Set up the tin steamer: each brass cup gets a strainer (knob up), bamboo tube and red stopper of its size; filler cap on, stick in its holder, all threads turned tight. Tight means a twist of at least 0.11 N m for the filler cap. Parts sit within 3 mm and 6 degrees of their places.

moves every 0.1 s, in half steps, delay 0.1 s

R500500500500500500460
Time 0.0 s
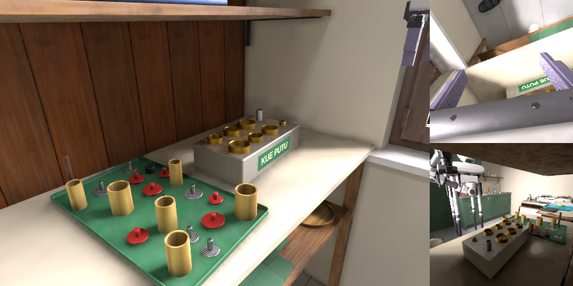C523 R612521406499600500420499441110e676497351

R486502500499496499460
R466504501497488497460e479506530
R446512496497480494500e470510543
R435520487494472494500e463506545
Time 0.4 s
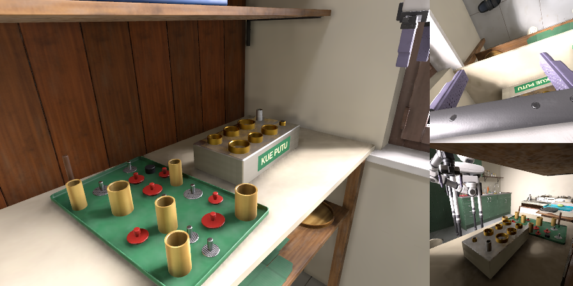C523 R607522406501600499423500436106e674497354

R434526476493468493460
R440528467494466492460
R445534459494464492460
R452538452494464492500e475508526
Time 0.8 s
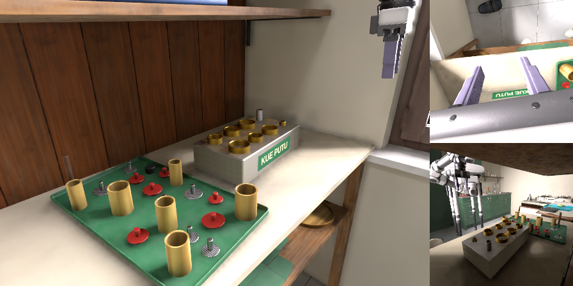C523 R594528400508600495441501419048e666498362

R459542442494466492500e482506519
R464548430494466492500e485508516
R476550419496470493500
R491550411497476494500
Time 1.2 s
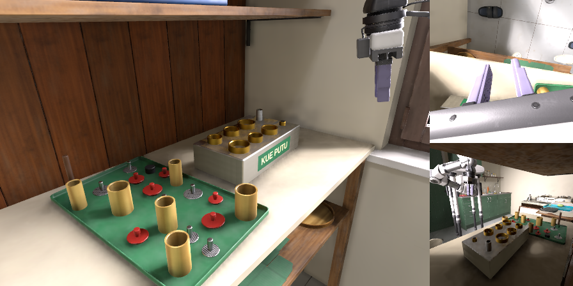C523 R585538386516599494465500407030e661500367

R512544412498482496500
R532536420499488499500e539500468
R540524435499494499500e544492459
R537512455e537500467
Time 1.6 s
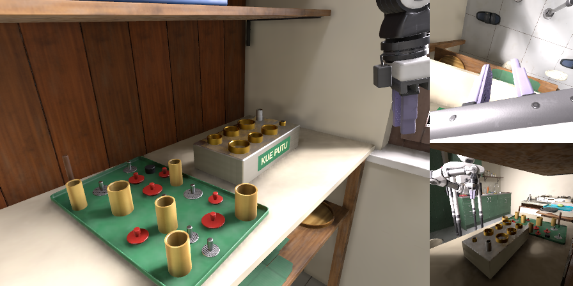C523 R589547368519598496476501403030e666502365

R525506477
hold
R503500500
hold
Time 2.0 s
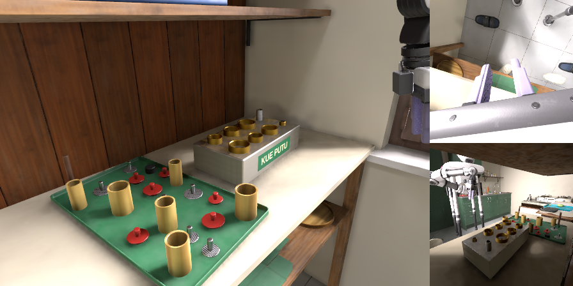C523 R593548363519598496477500403030e671503360

hold
B503502500
B512508500
B523517499
B533525499
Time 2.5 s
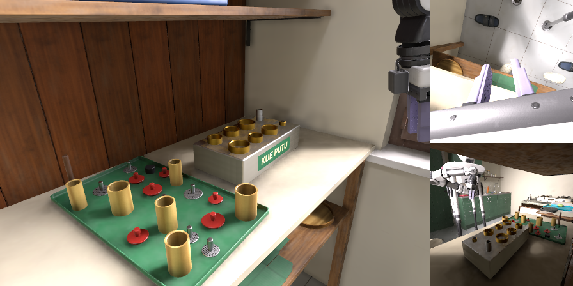C523 R590547364519598496476500403030e669503361

B542530499
B547534499
B549536499
B549536499
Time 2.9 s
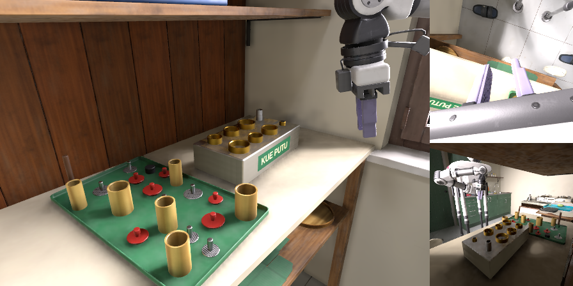C523 R568548372519598495476500403030e649503367

B546533499
B539528499
B531522499
B520515500
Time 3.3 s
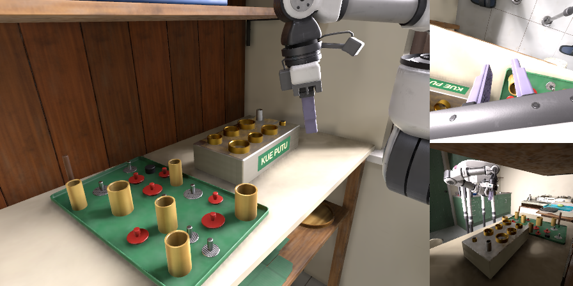C523 R546548379519598495476500403030e626503375

B509507500
hold
hold
hold
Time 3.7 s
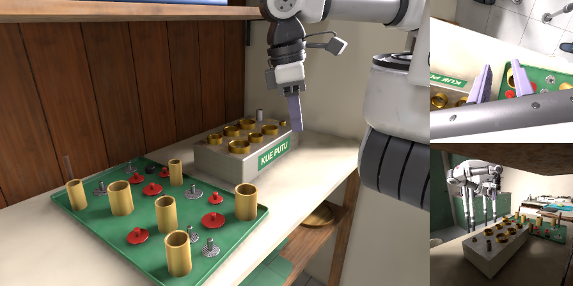C523 R542548380519598495476500403030e619503377

hold
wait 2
R500502500
R500514500e500514500
R500530500e500532500
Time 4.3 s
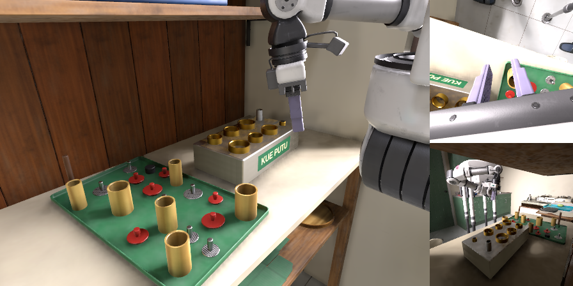C523 R542548380519598495476500403030e620503377

R500544500e500544500
R500552500e501548501
R500550500e501544501
R500542500e500540500
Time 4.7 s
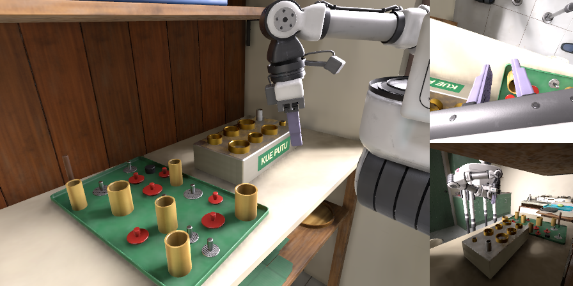C523 R542557380519598495476500403030e620511377

R500536500e499538499
R500526500e499534499
hold
hold
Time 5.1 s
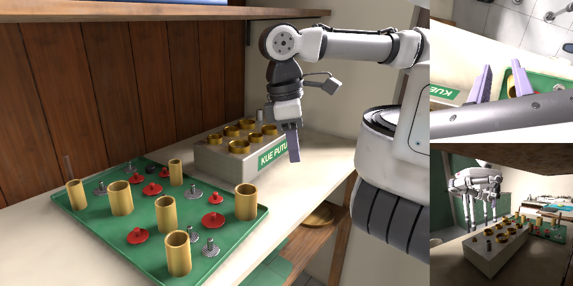C523 R542565380519598495476500403030e620520377

hold
hold
R500502500
R497500500500502500500
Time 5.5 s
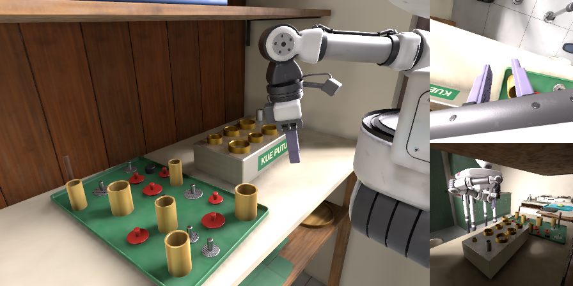C523 R542565380519598495476500403030e620520377

R484494502500508503500
R470486505502516507500
R460480504504526510500
R456476500506532511500
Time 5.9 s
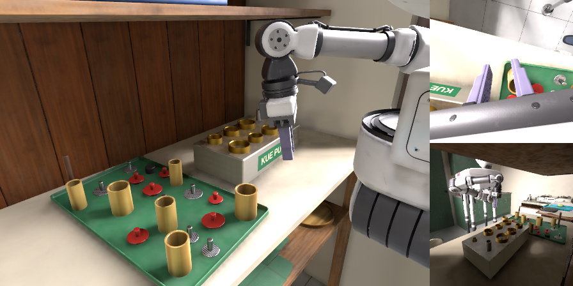C523 R537563381516599495467500406030e618518378

R456474497506534514500
R459476494506534514500e489490503
R462474491509534514500e489500509
R464474488510532515500e492496503
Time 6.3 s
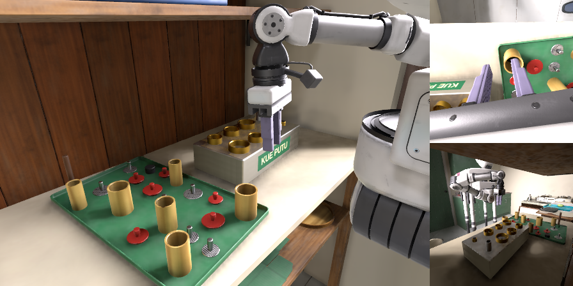C523 R528557380505600497444500417030e614513378

R467472485513532515500e493500507
R471470481514532514500e493490502
R473470477516530515500e491486497
R472468471517530517500e485492507
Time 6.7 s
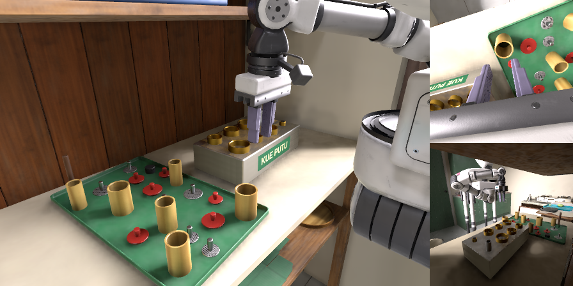C523 R521551376495600507426501433030e612512379

R475466465519528515500e474496519
R478466462519524512500e472482512
R481470465516518510500e469480509
R484476471510512507500e471486513
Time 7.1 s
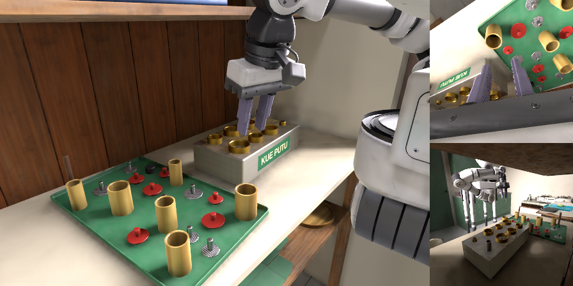C523 R516543369487597523414501449030e608509381

R491488483e482494510
R498496496
hold
hold
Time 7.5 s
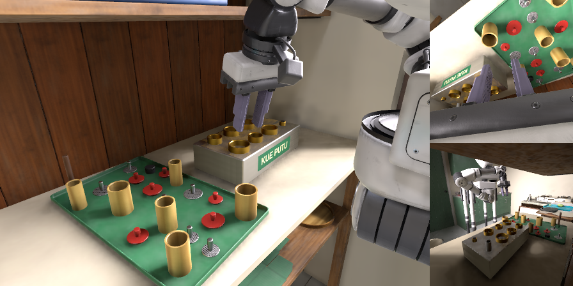C523 R514541366486596526412500452030e604507383

R487518499
R473536499
R458556501501498501500e453516541
R446568498e435526554
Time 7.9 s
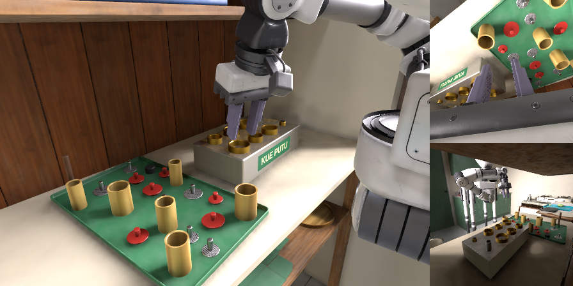C523 R510546366486596526412500452030e601507384

R439576497501498501500e421532557
R436576497501496501500e419530550
R436578497501496501500e413542550
R436576497501496501500e415538540
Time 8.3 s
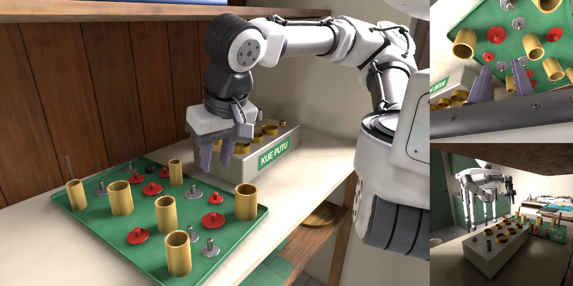C523 R497563365485595526413500450030e585513395

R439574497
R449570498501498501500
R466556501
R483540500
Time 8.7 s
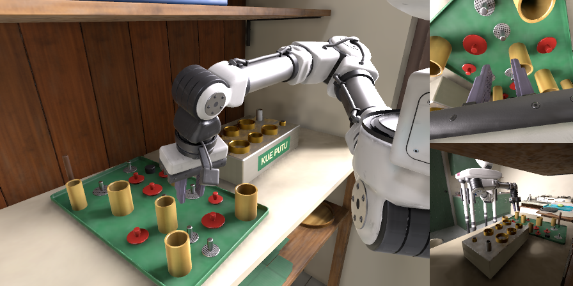C523 R485579364485595527414501448030e568519402

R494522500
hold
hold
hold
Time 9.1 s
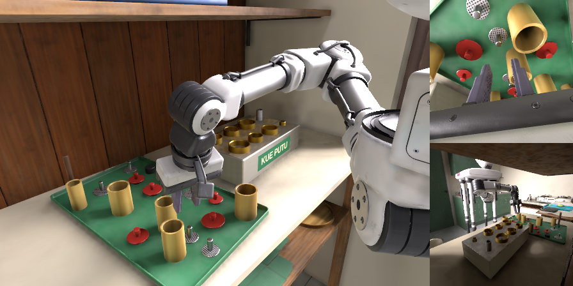C523 R484583364484595527414500448030e565521403

hold
R500482503
R499468504
R500474503494508497500
R503490500489516495500
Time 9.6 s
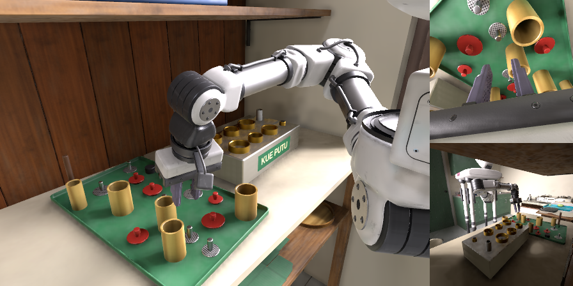C523 R484579365484595527414500449030e566520402

R503498500484522493500e496496499
R504500498483528492500
R503500497480530492500
R503502497479528493500
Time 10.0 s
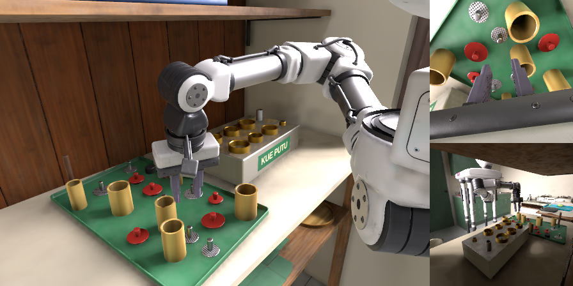C523 R485578365494598517406500466030e565519402

R503502497480528495500
R503500497479530496500
R501500496479530496500
R500502497479528499500
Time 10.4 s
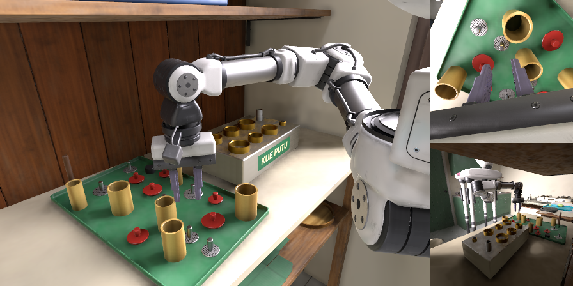C523 R485578364499600501401500487030e566522403

R500502497479528499500
R500500497477530501500
R498500496479530502500e524516501
R498502496479528502500
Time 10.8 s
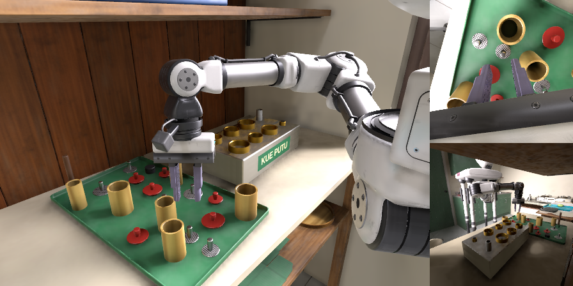C523 R485578363498599485400500509030e570527404

R497504497480528503500
R497508497482526505500
R499516499486518503500
R499522499492512503500
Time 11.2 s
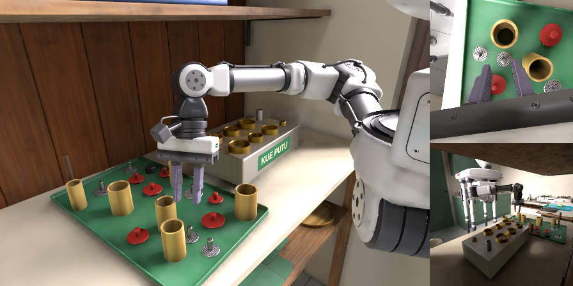C523 R484579363492596472404500529030e575532405

hold
R500504500499502501500
hold
hold
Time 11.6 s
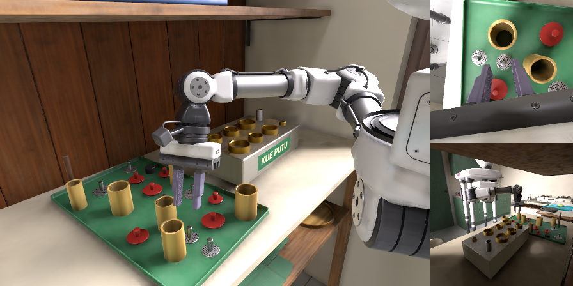C523 R484582363489595469405500533030e577535405

R500536500
R500570500e502526504
R500576500
R500560500
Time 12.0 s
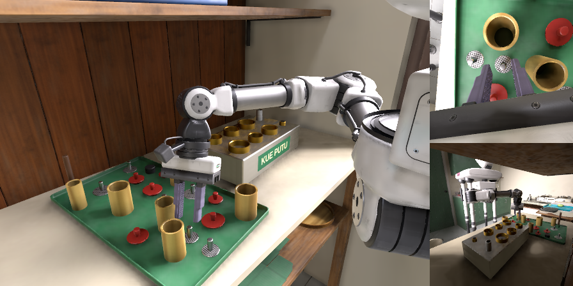C523 R484592363490595469405500532030e577538405

R500534500
hold
hold
hold
hold
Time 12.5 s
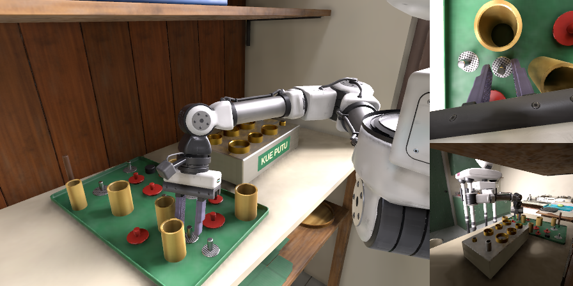C523 R484598363489595469405500532030e578542406

R500500500500500500470
hold
hold
hold
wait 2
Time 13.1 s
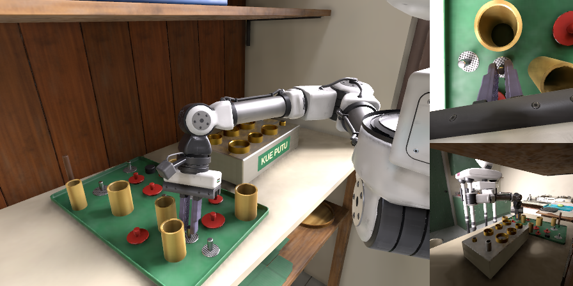C523 R484598363489595469405500532010e578542406

R500496500
R500476500
R502454504
R503430514
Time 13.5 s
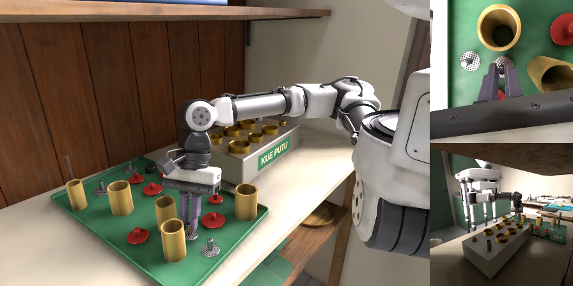C523 R484594363489595469405500532010e578541406

R505414527e511460491
R508418552500508500500
R513434576500518500500
R516456593499526499500
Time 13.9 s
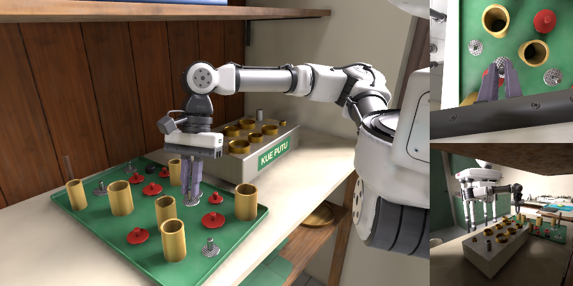C523 R486577371488595470407499537010e581534404

R518474600500532500500
R518486603500534500500
R518490603501536499500e529490487
R515490603501536499500e522488488
